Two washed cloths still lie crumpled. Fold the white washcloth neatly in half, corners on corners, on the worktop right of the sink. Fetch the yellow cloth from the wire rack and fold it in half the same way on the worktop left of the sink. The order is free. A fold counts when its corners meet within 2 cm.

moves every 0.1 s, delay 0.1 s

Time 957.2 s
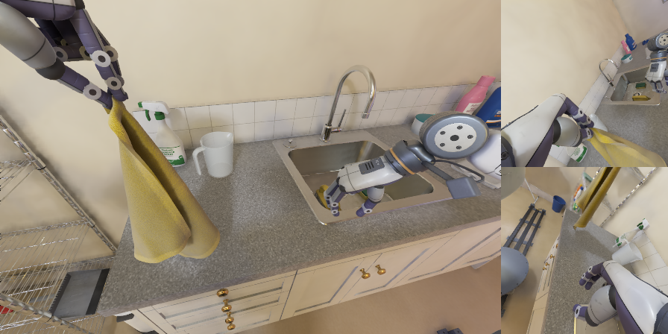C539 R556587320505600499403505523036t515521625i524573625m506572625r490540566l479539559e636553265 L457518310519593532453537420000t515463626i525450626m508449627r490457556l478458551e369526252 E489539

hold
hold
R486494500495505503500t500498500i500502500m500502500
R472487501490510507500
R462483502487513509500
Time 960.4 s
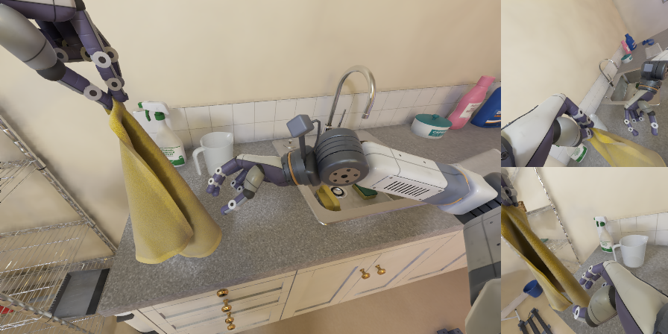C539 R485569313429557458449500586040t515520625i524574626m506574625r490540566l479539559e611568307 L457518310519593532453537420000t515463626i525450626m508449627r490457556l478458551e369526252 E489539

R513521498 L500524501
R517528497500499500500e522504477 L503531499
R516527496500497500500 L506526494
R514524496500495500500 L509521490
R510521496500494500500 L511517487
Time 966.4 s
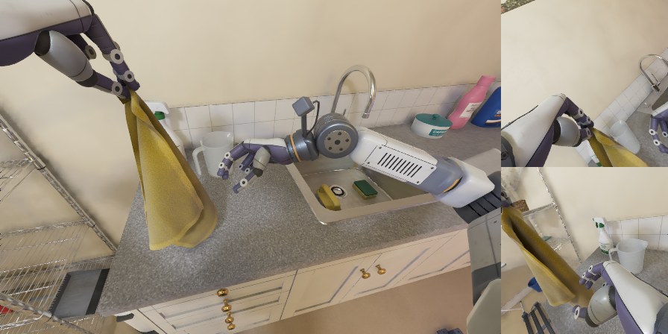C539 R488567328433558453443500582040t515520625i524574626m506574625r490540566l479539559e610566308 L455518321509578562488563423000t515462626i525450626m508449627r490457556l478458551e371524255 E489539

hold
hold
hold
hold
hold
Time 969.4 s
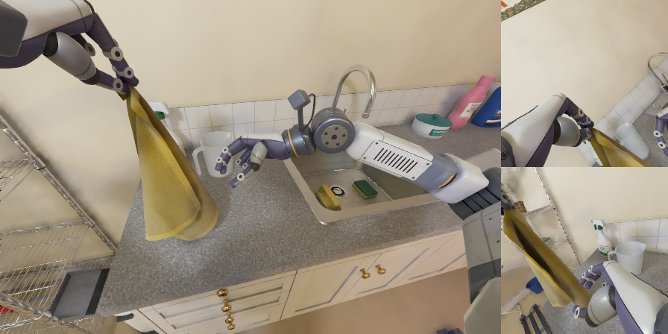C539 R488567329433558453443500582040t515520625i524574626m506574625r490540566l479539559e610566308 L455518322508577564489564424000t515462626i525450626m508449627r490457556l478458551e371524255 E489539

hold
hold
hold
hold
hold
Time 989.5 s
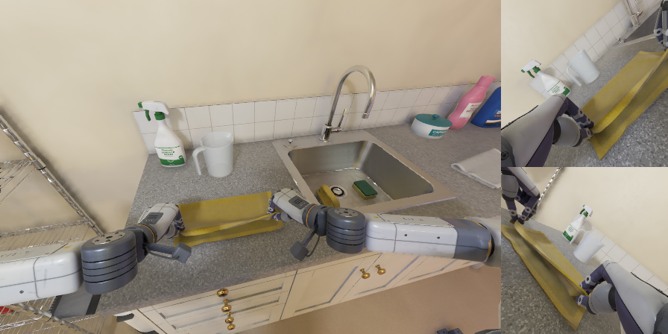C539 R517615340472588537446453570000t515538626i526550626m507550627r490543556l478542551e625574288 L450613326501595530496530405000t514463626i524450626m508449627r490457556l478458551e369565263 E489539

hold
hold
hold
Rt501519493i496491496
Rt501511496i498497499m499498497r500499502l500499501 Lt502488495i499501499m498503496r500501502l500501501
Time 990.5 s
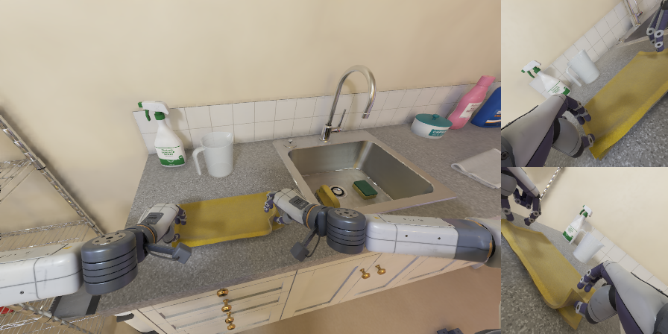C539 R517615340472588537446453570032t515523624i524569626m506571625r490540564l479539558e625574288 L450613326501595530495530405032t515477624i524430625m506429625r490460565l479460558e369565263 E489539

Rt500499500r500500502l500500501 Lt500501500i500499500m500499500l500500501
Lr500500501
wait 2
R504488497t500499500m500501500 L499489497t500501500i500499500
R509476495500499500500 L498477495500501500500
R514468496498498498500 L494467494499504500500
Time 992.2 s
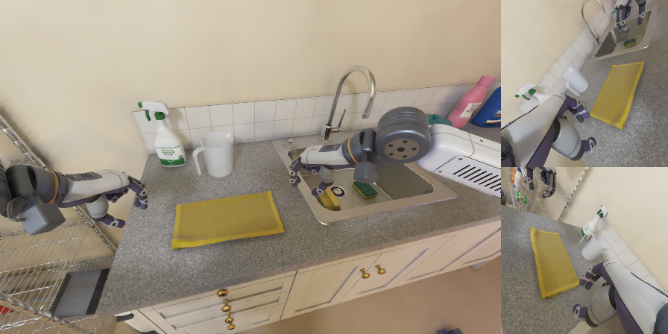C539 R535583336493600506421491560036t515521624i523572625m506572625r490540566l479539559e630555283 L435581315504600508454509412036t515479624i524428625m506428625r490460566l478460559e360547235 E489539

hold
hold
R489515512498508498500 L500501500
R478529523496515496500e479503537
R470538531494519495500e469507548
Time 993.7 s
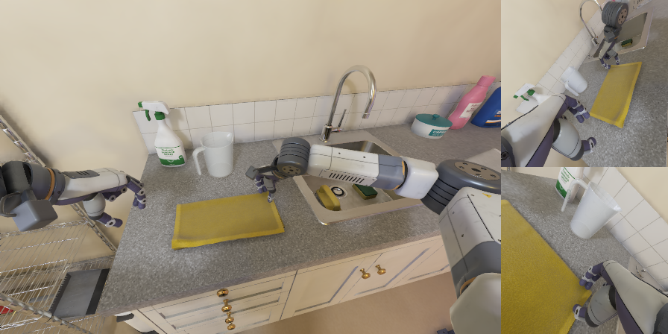C539 R512618360504600492459509591036t515521624i523572625m506572625r490540566l479539559e600567315 L435581315504600508454509412036t515479624i524428625m506428625r490460566l478460559e359547235 E489539

hold
hold
hold
R499500502
R498501504
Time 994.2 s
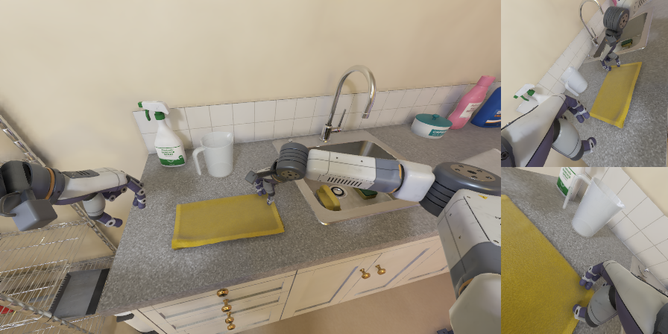C539 R512619360504600492459509591036t515521624i523572625m506572625r490540566l479539559e600567315 L435581315504600508454509412036t515479624i524428625m506428625r490460566l478460559e359547235 E489539

R498501505
R498500506
R499500506
R499500506
R499500504
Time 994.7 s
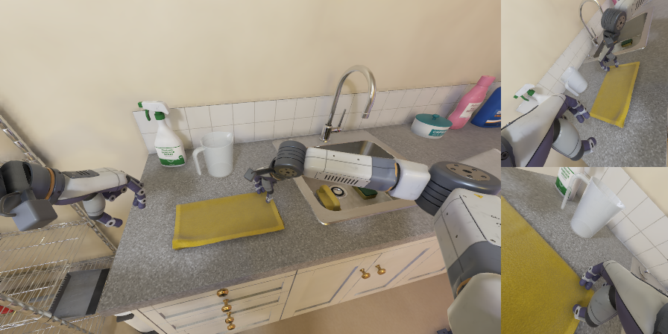C539 R512619363504600492459509591036t515521624i523572625m506572625r490540566l479539559e599568316 L435581315504600508454509412036t515479624i524428625m506428625r490460566l478460559e359547235 E489539

R499500502
hold
hold
R500493500t500493500i500507500m500507500
R501487499t500484500i500516500m500515500
R504485494502500501500m500514500
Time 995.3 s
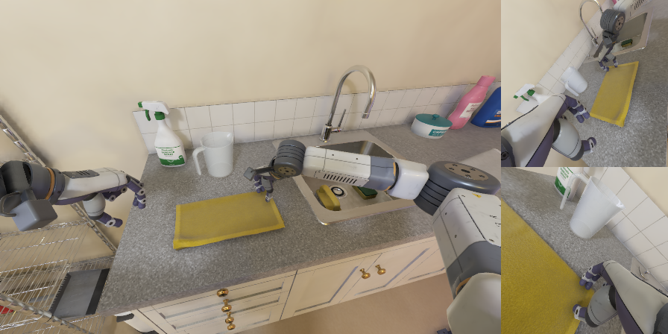C539 R511618363504600492459509591042t515518624i523575625m506576625r490540566l479539559e599567316 L435581315504600508454509412036t515479624i524428625m506428625r490460566l478460559e359547235 E489539

R508491487503499501500
R512496483504499502500t500497500
R513500481504498502500
R513501480505498502500
R513502480505498502500
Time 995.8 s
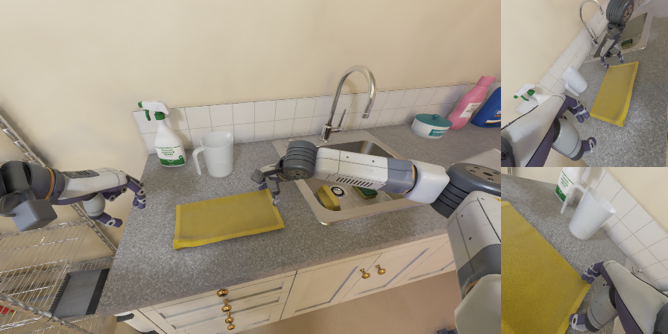C539 R516615357501600498457502590067t515506624i523588625m506587625r490540566l479539559e607567311 L435581315504600508454509412036t515479624i524428625m506428625r490460566l478460559e359547235 E489539

R513502480505498503500
R513503481504498503500e520498481
R510505485503499502500
R506507490
hold
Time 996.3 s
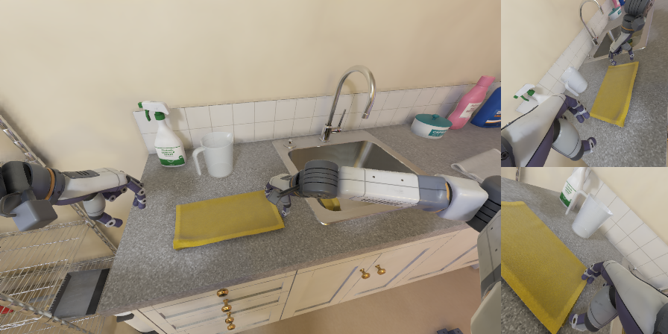C539 R521616348497600505455494589067t515506624i523588625m506587625r490540566l479539559e615567303 L435581315504600508454509412036t515479624i524428625m506428625r490460566l478460559e359547236 E489539

hold
hold
R500500500
hold
R499502502500497500500
R498506504500493500500
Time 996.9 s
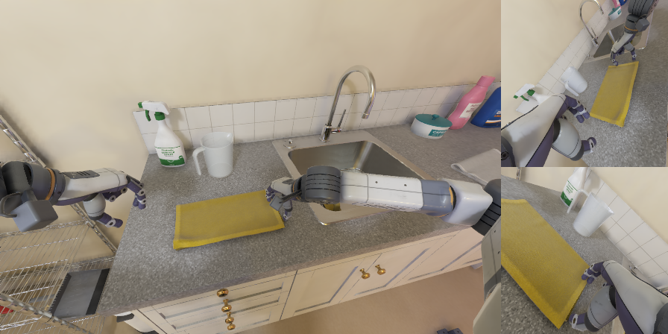C539 R521618348497600505454494589067t515506624i523588625m506587625r490540566l479539559e615567303 L435581315504600508454509412036t515479624i524428625m506428625r490460566l478460559e359547235 E489539

R498509505500493499500
R499510503500496500500
R499508501500498500500
hold
hold
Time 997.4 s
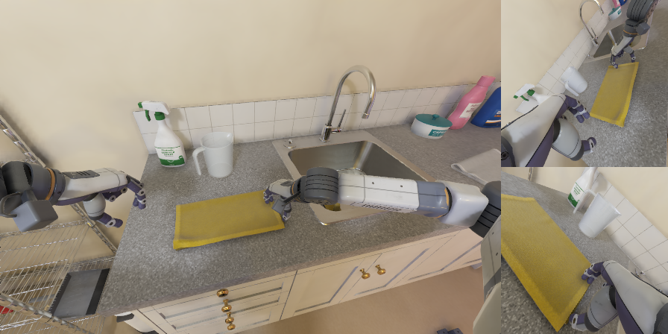C539 R521621349497600505448494585067t515506624i523588625m506587625r490540566l479539559e615568303 L435581315504600508454509412036t515479624i524428625m506428625r490460566l478460559e359547235 E489539

hold
hold
R500501500m500501500
R500502500
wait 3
R500501501499501500500t499497501i501502501m500503501
R500501502500502500500i501503501
R500501503500504500500t499495500i501505500m500506500
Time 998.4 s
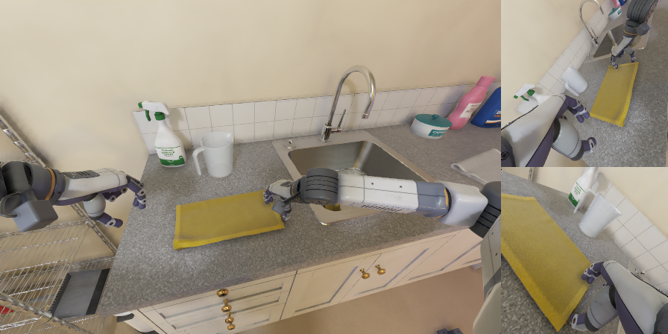C539 R521622349497600505448495585069t515505625i524589626m506589625r490540566l479539559e615568303 L435581315504600508454509412036t515479624i524428625m506428625r490460566l478460559e359547235 E489539

R500502503500504500500t500495499
R500502503500504500500t500493499i500506500m500507500
R500501504500504500500t501493499i500505500m500506500
Rt501496500i499504500m500505500
R500500502500502500500t501502501m500501500
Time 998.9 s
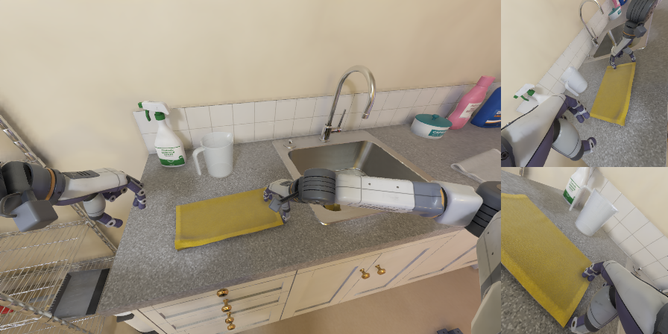C539 R521622350497600505454494589084t515497624i524596626m507597625r490540566l479539559e614569304 L435581315504600508454509412036t515479624i524428625m506428625r490460566l478460559e359547235 E489539

Rt500510501i499497500m500495500r500500499l500500499
Rt500516501i500493501m500492500r500500497l501500497
Rt500516500i500492501m500491500
Ri500493501m500493500r500500497
Rt500504500i500495500m500495500r500500497l501501497
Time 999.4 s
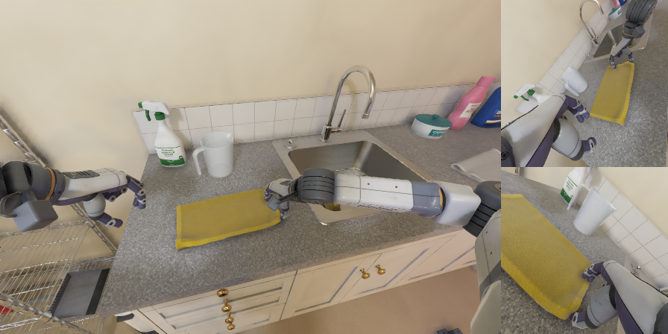C539 R521622351497600505455494589062t515513625i524590626m507590625r490540563l479539557e614569304 L435581315504600508454509412036t515479624i524428625m506428625r490460566l478460559e359547235 E489539

Rt500501499i500496499m500495500
Rt500499499r500500497
Ri500497499m500497500r500501498l500501499
Ri500497500m500497500l499501500
R501500500501500500500r499501501
R502497498507500503500m500497500l500499502
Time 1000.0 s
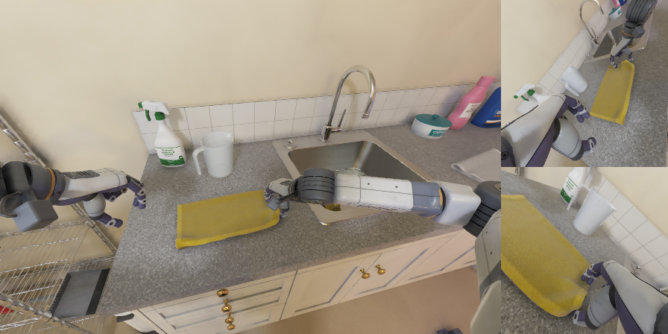C539 R521622351497600506455494589055t515514624i524584625m506584625r490541560l479541554e614569304 L435581315504600508454509412036t515479624i524428625m506428625r490460566l478460559e359547235 E489539

R504494495512500506500r500500503
R507492492513500507500i500499500l501499502
R508493491509500505500r500500502l500500502
R509496491t500491500i500506500m500507500r500500502l500500502
R510498492t500486500i500511500m500512500r500500502
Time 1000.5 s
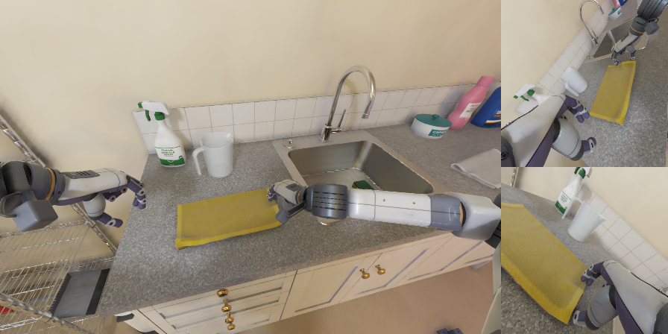C539 R523619348490597521456477587053t515514624i524583626m506582625r490541563l479540557e620570296 L435581315504600508454509412036t515479624i524428625m506428625r490460566l478460559e359547236 E488539

R511498492r500500502l500500502
R512495492500499500500t500507500i500493500m500495500r500499502
R514489494500495500500t500507500m500488500
R515481496500491500500m500488500
R515474498500487500500t500505500i500496499m500495500
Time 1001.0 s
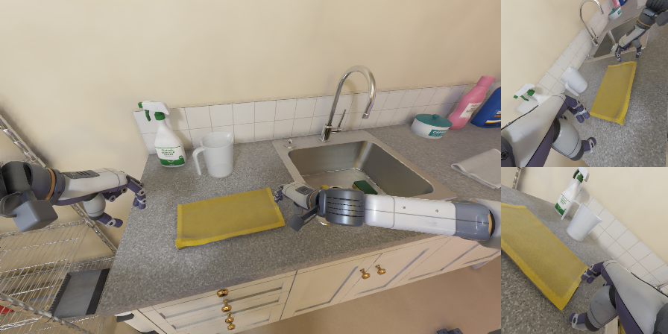C539 R529616345489597521453476585058t515509624i524583626m506583625r490540566l478540559e626565288 L435581315504600508454509412036t515479624i524428625m506428625r490460566l478460559e359547235 E489539

R514472500500487500500t500503500i500500499m500499500
R509481501500491501500t500507500i500498500m500498500r500500499l501500499
Rt500499500i500499500m500499500r500501500l501499500
Rt500505500i500496500m500497499r500500499
Rt500499500i500499500m500501500r500500501
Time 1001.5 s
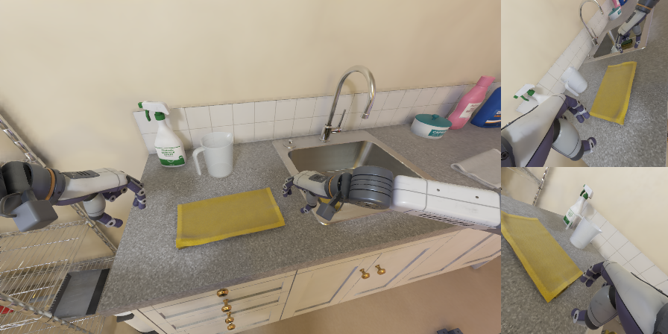C539 R533607345485597519441476577050t515514624i524580625m506579625r490540566l479539559e630561282 L435581315504600508454509412036t515479624i524428625m506428625r490460566l478460559e359547235 E489539

Rt500501500m500501500
Rt500499500
R500500500500498500500t500505500i500495500m500495500
R498501500500491500500m500490500
R497502500500484500500i500495500m500495500
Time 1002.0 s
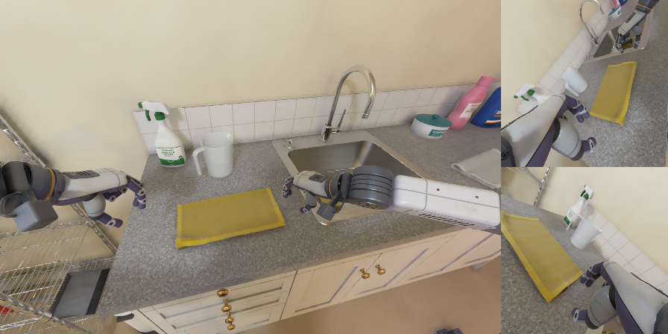C539 R533607344485597518438476575042t515518624i524575625m506575625r490540566l479539559e630560282 L435581315504600508454509412036t515479624i524428625m506428625r490460566l478460559e359547235 E489539

R496502500500481501500t500504500i500495500m500495500
R496501501500480501500t500504500i500495500
R495500501500480502500
R495501501501480502500t500501500i500499500
R495501501501481502500t500505499i500497499m500497499r500500499l500501499
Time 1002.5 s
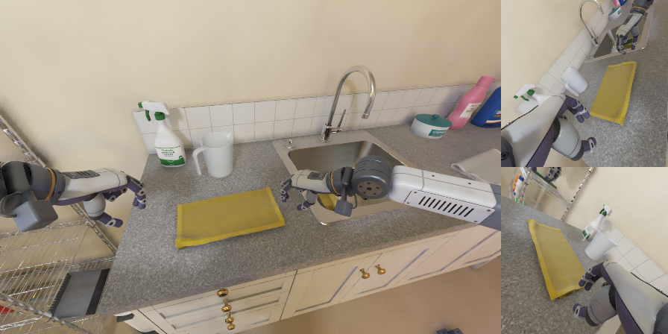C539 R530608344478597512418474551032t515522624i524569625m506570625r490540566l479539559e630560282 L435581315504600508454509412036t515479624i524428625m506428625r490460566l478460559e359547235 E489539

R495502500500480501500t499500500i500499500m500499500r499500500l500500501
R495501500500480501500t500505499i500497499m500498499r500500499l500501500
R495501500500480501500t500500501i500501501m500501501r500500501l500500501
R495501501501480501500e492504514
R495502501501479501500e490505516
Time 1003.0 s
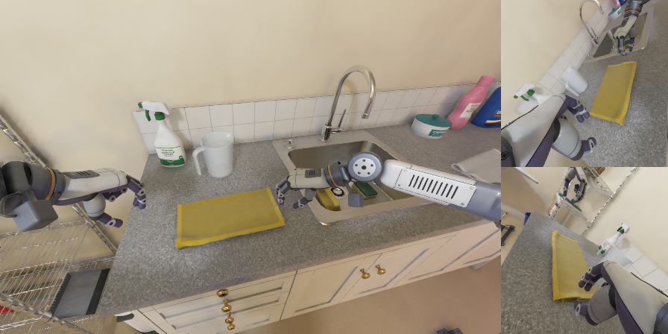C539 R528608344473596505406473522029t515525624i524569626m506569625r490540566l479539560e627562288 L435581315504600508454509412036t515479624i524428625m506428625r490460566l478460559e359547235 E489539

R495502501500480502500t500499500e489505517
R496502500500480502500
R496502500500480501500r500500499
R495502501501480501500
R494505501500482501500
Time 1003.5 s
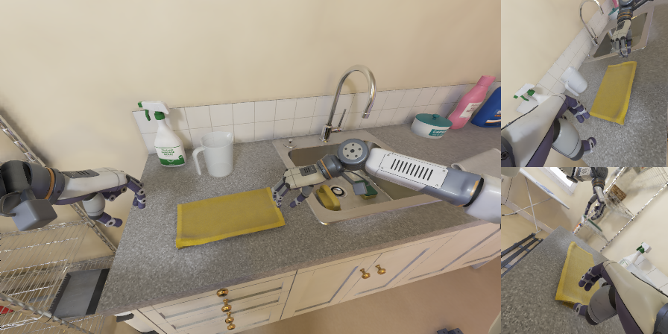C539 R526609344470595496405470489030t515524625i524569626m506569626r490540566l479539560e621565296 L435581315504600508454509412036t515479624i524428625m506428625r490460566l478460559e359547235 E489539

R493510500500486501500
R493518499500492500500
R493522499500497500500
R493521498
R494516498
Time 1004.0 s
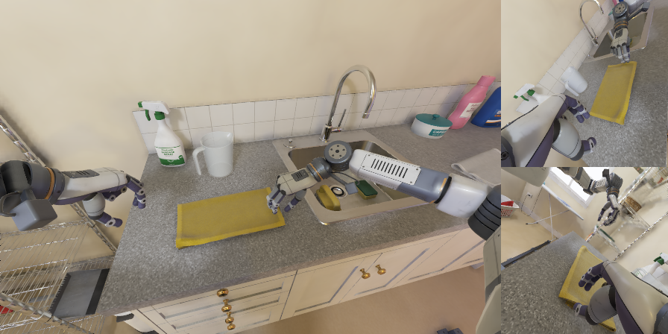C539 R522617344470595492408469477030t515524625i524569626m506569626r490540566l479539560e616570301 L435581315504600508454509412036t515479624i524428625m506428625r490460566l478460559e359547235 E489539

hold
R499503500
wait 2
R499501500t500506500i500494500m500494500
R498501500
R498501500i500493500m500494500
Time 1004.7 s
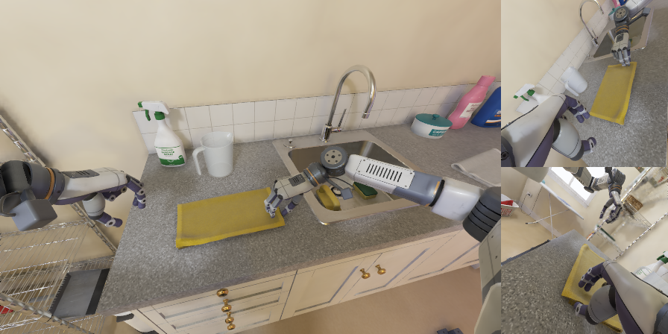C539 R521619344470595492408469477022t515528625i524565626m506565626r490540566l479539560e615571302 L435581315504600508454509412036t515479624i524428625m506428625r490460566l478460559e359547235 E489539

Rt500505500i500493500m500494500
Rt500504500i500493500m500494500
Rt500505500i500493500m500494500
Rt500505500i500493500m500494500
Rt500505500i500493500m500494500
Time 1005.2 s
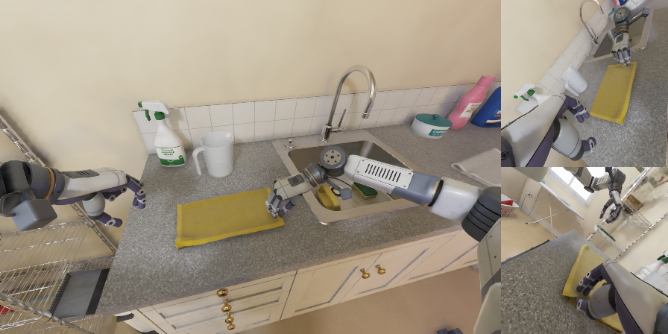C539 R521619344470595492408469477006t515535625i524555626m506556626r490540566l479539560e615571302 L435581315504600508454509412036t515479624i524428625m506428625r490460566l478460559e359547235 E489539

Rt500505500i500492499m500494500
Rt500505500i500494498m500494499
Rt500506499m500494499
Rt500508499
hold
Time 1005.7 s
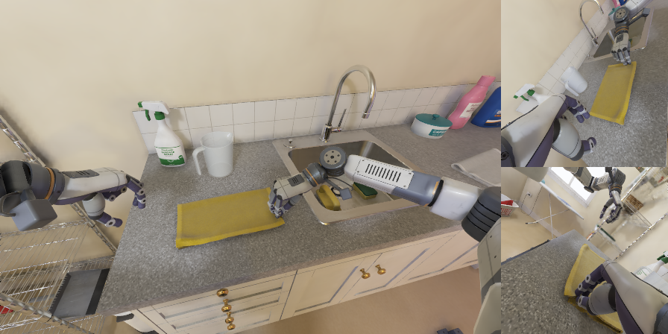C539 R521619344470595492408469477000t515538625i525548625m507550627r490540566l479539560e615571302 L435581315504600508454509412036t515479624i524428625m506428625r490460566l478460559e359547235 E489539

Rt500509497i498499499m499496497l500500499
Rt501514495i498496499m499492496r500500498l500500497
Rt502519493i497494498m498490495r500500497l501500497
Rt501517494i498494498r500500497
Rr500500497l501501497
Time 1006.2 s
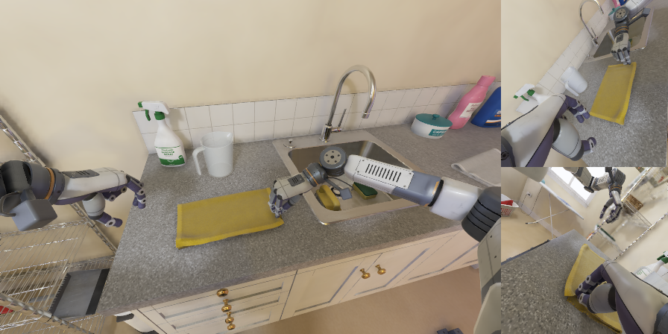C539 R521619344470595492408469477000t515544624i523549625m505547625r490540563l479539557e615571302 L435581315504600508454509412036t515479624i524428625m506428625r490460566l478460559e359547235 E489539

Rr500500497
Rr500500497l500500498
Rr500500497l500500498
R500498501l500500498
R500494502r500501497l500501498
R499489503l500501498
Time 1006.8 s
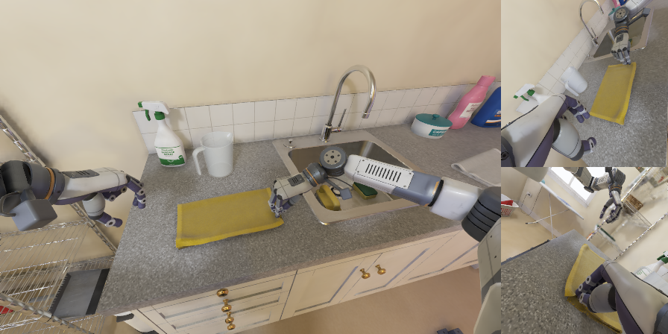C539 R521619344470595492408469477000t514544624i523549625m505547625r490540559l479540553e615571302 L435581315504600508454509412036t515479624i524428625m506428625r490460566l478460559e359547235 E489539

R499488505
R500490507r499501499l500501499
R501493509e497496504
R501495509r500502499e497496504
Rr500502499e498496503
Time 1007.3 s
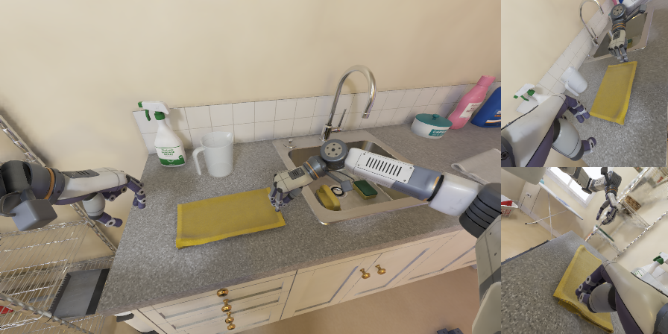C539 R521614347470595492408469477000t515544624i524549625m505547625r490541557l478542551e614569303 L435581315504600508454509412036t515479624i524428625m506428625r490460566l478460559e359547235 E489539

hold
Rt501503499i500499499m501502499r500500502l501499502
Rr500499504l501499504
Rt500502500i500500499m501502500r500498505l501499504
R500500500t500501499r500499505l500499504
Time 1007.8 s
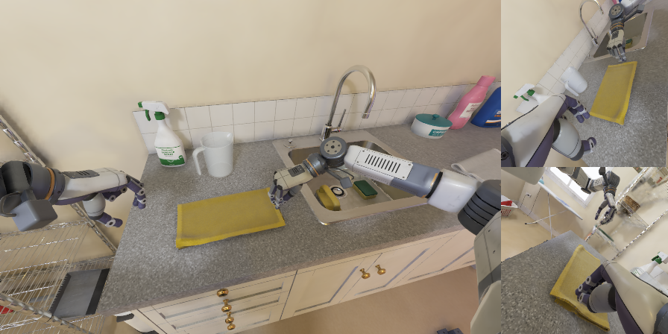C539 R521614348470595492408469477000t515543624i524549625m506549625r490542559l479541554e614569304 L435581315504600508454509412036t515479624i524428625m506428625r490460566l478460559e359547235 E489539

Ri500502500m500501500l500499503
Rt500501499m500501500r500500503
Rt500502499m500501500l500500501
Rt500504499i500501500m500499500r500499500
Rr500500499l500500499
Ri501501500r500500498
Rt500503499i501502500
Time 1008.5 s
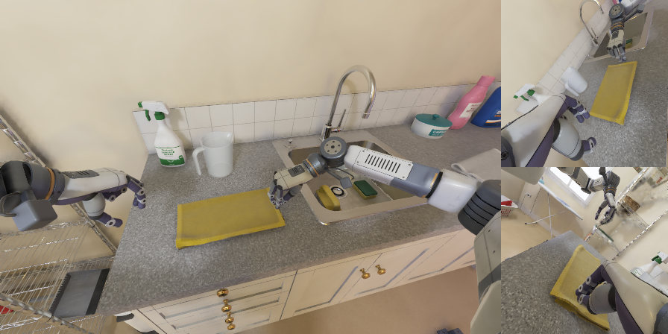C539 R521614348470595492408469477000t514541624i524548625m506550625r490541562l478540556e614569304 L435581315504600508454509412036t515479624i524428625m506428625r490460566l478460559e359547235 E489539

Rt500502499m500500499
Rm500500499r500500501
Rl501500501
Rt500504499m500499500l501500500
R501499500r500500499
R505488499t500498500i502507501m500504501r499500500
R509476498t500486500i503517502m500515501r500500502l500500502
R512472496500504499500t500478500i503524501m500521501
R512478495500509498500t500480500i500521500m500520500r500500502
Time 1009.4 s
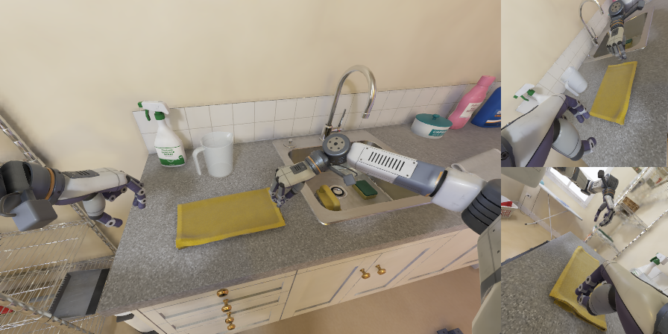C539 R523608347470595492408469477008t514535624i526557627m506559626r490541564l479539558e616566302 L435581315504600508454509412036t515479624i524428625m506428625r490460566l478460559e359547235 E489539

R509485494500515497500i499514499r500500502l500500501
R507490495500518497500i498506499
R507492495499519497500
R508492494499519496500l500500501
R508492494499519496500t501501500i499499500
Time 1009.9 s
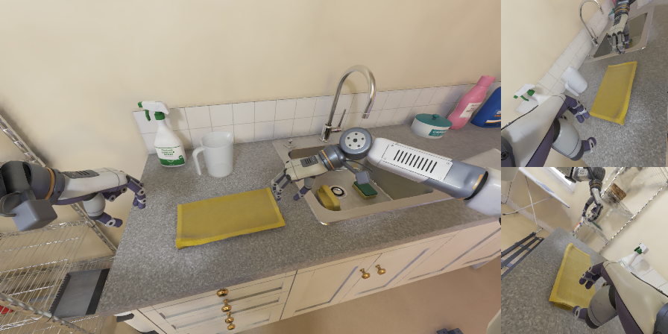C539 R527602345474597499403474502041t514518624i524575626m506574625r490541566l479539559e624561293 L435581315504600508454509412036t515479624i524428625m506428625r490460566l478460559e359547235 E489539

R508491494500519496500
R508492494499519496500
R508491494499520496500
R508492494499520496500
R508491494500519496500
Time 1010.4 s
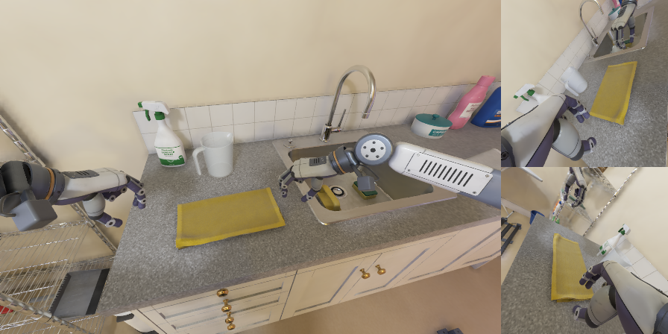C539 R532598342482598505408481534040t515519624i523574626m506575625r490541566l478539560e629557284 L435581315504600508454509412036t515479624i524428625m506428625r490460566l478460559e359547235 E489539

R508491494500519496500
R508491495499518497500
R505494496499513498500
hold
hold
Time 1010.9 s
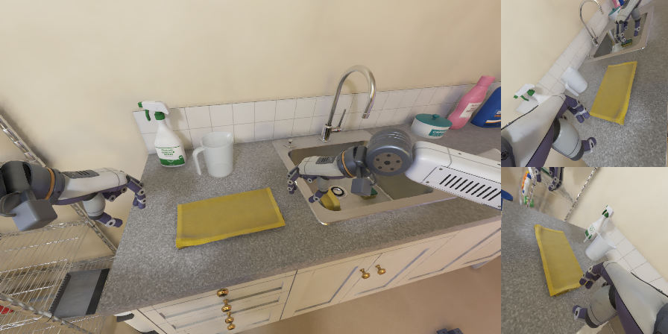C539 R535594340488599508419486557040t515519624i523574626m506575625r490541566l478539560e631556281 L435581315504600508454509412036t515479624i524428625m506428625r490460566l478460559e359547235 E489539

R500501501500500500500
hold
hold
hold
hold
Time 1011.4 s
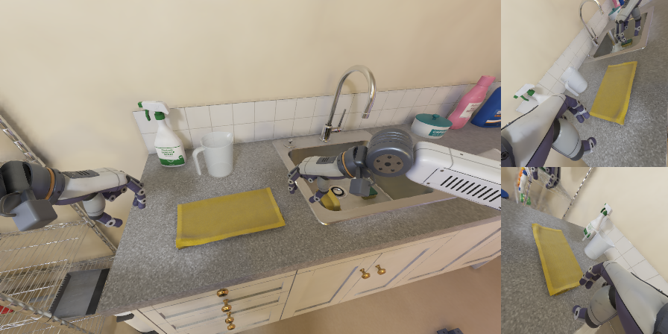C539 R535594340489599508419486558040t515519624i523574626m506575625r490541566l478539560e631556281 L435581315504600508454509412036t515479624i524428625m506428625r490460566l478460559e359547235 E489539

hold
hold
hold
hold
hold
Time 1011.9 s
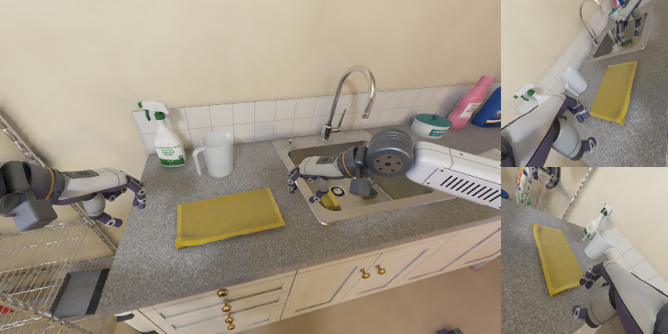C539 R535594340489599508419486558040t515519624i523574626m506575625r490541566l478539560e631556281 L435581315504600508454509412036t515479624i524428625m506428625r490460566l478460559e359547235 E489539

done
